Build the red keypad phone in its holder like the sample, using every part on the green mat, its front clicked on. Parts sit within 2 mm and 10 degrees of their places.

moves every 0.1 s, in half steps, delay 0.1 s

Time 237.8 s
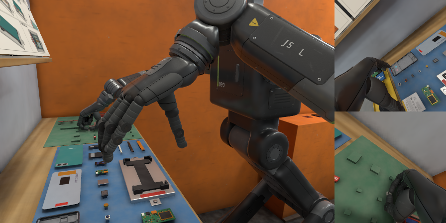C513 R415580482494600499403494478000t518536606i519556607m507543567r490540559l479540554e492517546 L493533329500600500595500531096t515512623i521394624m504394625r487393622l472396602e576524304

R502490501
R502482501
R500474500m500501498r499501499l500501499
R502472501
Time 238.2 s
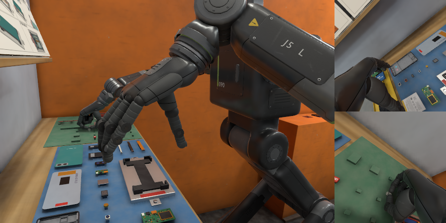C513 R415578482494600499403494478000t518536606i519556607m507543564r490541557l478541552e492516547 L493533329500600500595499531096t515512623i521394624m504394625r487393622l472396602e576524304

R505468504503500499500
R510464513504500495500t500505498m500501499r500501499
R520462528507498494500
R533466545509496495500
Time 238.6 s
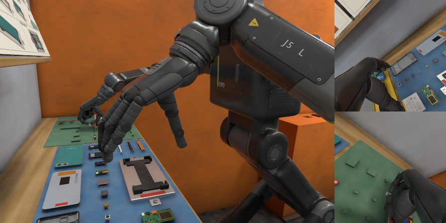C513 R416571484496600501402497478000t517536606i519556607m507545562r490542556l478542551e494513549 L493533329500600500595499531096t515512623i521394624m504394625r487393622l472396602e576524304

R544472560511496494500
R549480569512498492500
R552492572512498492500
R550500572510496491500
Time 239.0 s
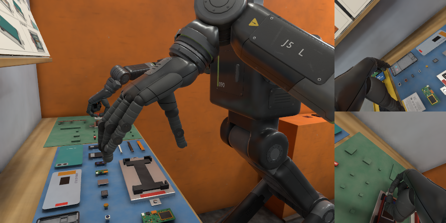C513 R425567497500600509403502476000t517536606i519556607m507545562r490543556l478542551e503507557 L493533329500600500595500531096t515512623i521394624m504394625r487393622l472396602e576524304

R546510565509496493500
R538516553509498493500
R526520535
R514520519504500495500
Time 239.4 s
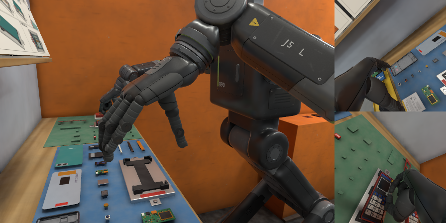C513 R434569510505599515404509474000t517536606i519556607m507545562r490543556l478542551e511504562 L493533329500600500595500531096t515512623i521394624m504394625r487393622l472396602e576524304

R506512507
hold
hold
hold
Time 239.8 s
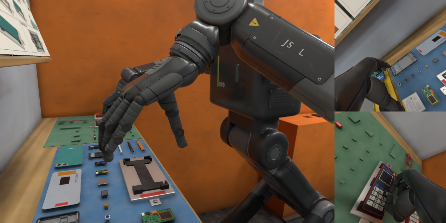C513 R435571511506598516404510474000t517536606i519556607m507545562r490543556l478542551e512504562 L493533329500600500595500531096t515512623i521394624m504394625r487393622l472396602e576524304

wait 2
R499498497
hold
Rt501505497i500496499
hold
R500498500
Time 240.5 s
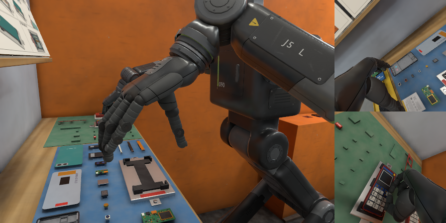C513 R435571511506598516404510474000t518536606i519556608m507545562r490543556l478542551e511504562 L493533329500600500595500531096t515512623i521394624m504394625r487393622l472396602e576524304

hold
R500504500500496500500
R501512503496492500500
R503516503494492499500
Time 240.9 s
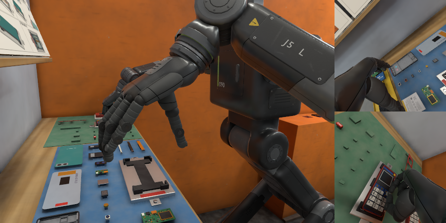C513 R435573511506599516405510472000t518536606i518556608m507545562r490543556l478542551e512504562 L493533329500600500595500531096t515512623i521394624m504394625r487393622l472396602e576524304

R503512503
R502506501
hold
R499500497
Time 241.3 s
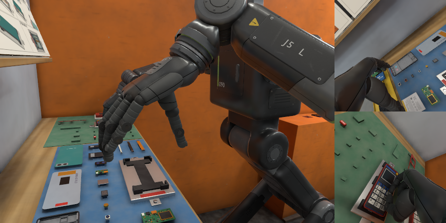C513 R435575512506599514405510470000t518536606i518556608m507545562r490543556l478542551e512504563 L493533329500600500595500531096t515512623i521394624m504394625r487393622l472396602e576524304

R500500496
R500498496t500502499i500498499
R499498497t501500500i500499500
R499498497t500499500i500501500
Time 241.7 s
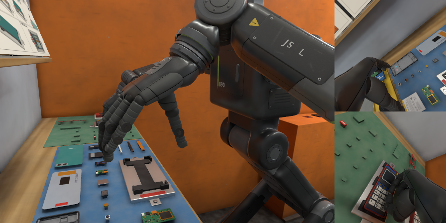C513 R435575511506599514405510470000t518536606i518556608m507545562r490543556l478542551e512504562 L493533329500600500595500531096t515512623i521394624m504394625r487393622l472396602e576524304

hold
Rt500499500
Rt500501500i500502500m500499505r500500503l501498502
Rm500498507r500499504l500499503
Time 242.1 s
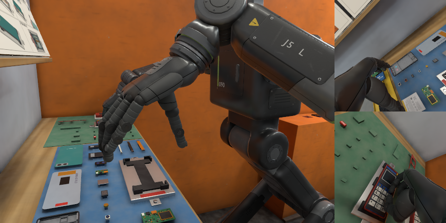C513 R435575511506599514405510470001t518535606i518557608m507545562r490543556l478542551e512504562 L493533329500600500595500531096t515512623i521394624m504394625r487393622l472396602e576524304

Rt500501500m500499508r500498507l500498506
R500490500m500500506r500499504
R501482498t500497500i500502499m500500505r500501503l500500503
R502474490499500502500m500500502r500500502l501500502
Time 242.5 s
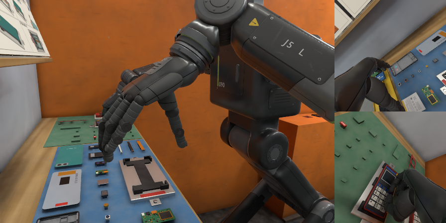C513 R435573511506599514405510470001t518536606i518559608m507543573r490541563l478539558e512504562 L493533329500600500595500531096t515512623i521394624m504394625r487393622l472396602e576524304

R502470475497500503500m500500502r500500502
R504470451494500504500
R505474428494500504500r500499501l500500501
R506482409494500504500r500499501e461512479
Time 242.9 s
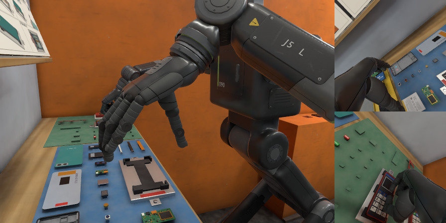C513 R435568501503599511405506470003t518533606i518561607m507543574r490541565l479539559e510505561 L493533329500600500595500531096t515512623i521394624m504394625r487393622l472396602e576524304

R507488403493500506500
R507494398491500505500
R509500399491500505500
R509504399491500505500
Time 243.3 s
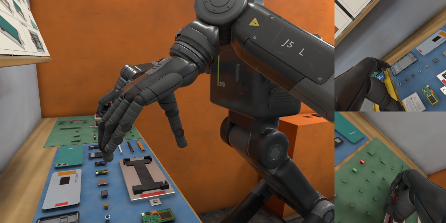C513 R437567481500600505405501469003t518533606i518561607m507543574r490540566l478539560e499509554 L493533329500600500595500531096t515512623i521394624m504394625r487393622l472396602e577524305

R509510404493500506500
R508516412493500506500e453528452
R506522426493500506500
R504524451494502504500
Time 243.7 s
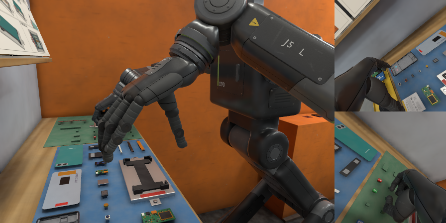C513 R438569464496600501405497470004t518533606i518561607m507543574r490540566l478539560e492514547 L493533329500600500595500531096t515512623i521394624m504394625r487393622l472396602e577524305

R505526474
R502514490497500501500
hold
hold
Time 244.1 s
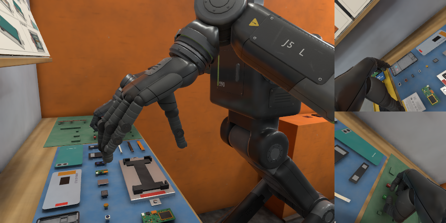C513 R438573458495600498405495470004t518533606i518561607m507543574r490540566l478539560e489518542 L493533329500600500595499531096t515512623i521394624m504394625r487393622l472396602e577524305

R501498503
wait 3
R501498503
hold
hold
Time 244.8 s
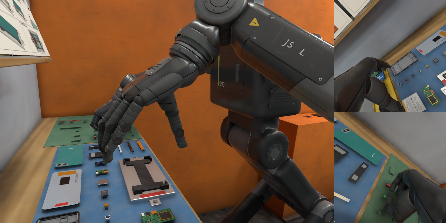C513 R438573459495600498405495470004t518533606i518561607m507543574r490540566l478539560e489518542 L493533329500600500595499531096t515512623i521394624m504394625r487393622l472396602e577524305

hold
R502510501500502500500
R502522501500504500500
R502524501
R502518501
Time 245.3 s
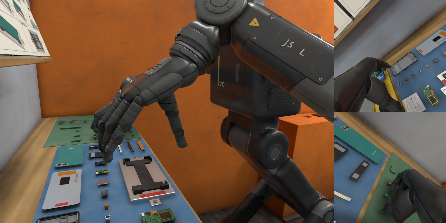C513 R438577459495600498404495472004t518533606i518561607m507543574r490540566l478539560e489520542 L493533329500600500595499531096t515512623i521394624m504394625r487393622l472396602e577524305

R502510501
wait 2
Rt500502500i500498500
Rt500505500i500496500
Ri500496500
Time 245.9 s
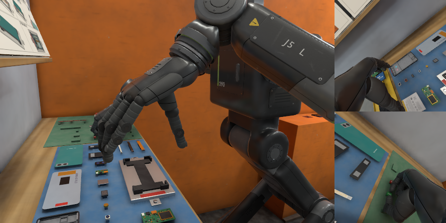C513 R438578459495600498404495472002t518534606i518559608m507543574r490540566l478539560e489520542 L493533329500600500595500531096t515512623i521394624m504394625r487393622l472396602e577524305

Ri500495500
Rt500497500i500499500
Rt500500498i501498498m500500499l500500499
Rt500502497i501497497m500500497r500500497l501500497
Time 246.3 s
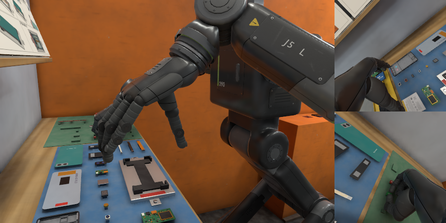C513 R438578459495600498404495472000t518536606i519556608m507543574r490540566l478539560e489520542 L493533329500600500595500531096t515512623i521394624m504394625r487393622l472396602e577524305

Rt500504498i500496498
Ri500496499m500500497r500500497l501501497
Rm500500497r500500497l501500498
Rt501505498m500500497l500500498
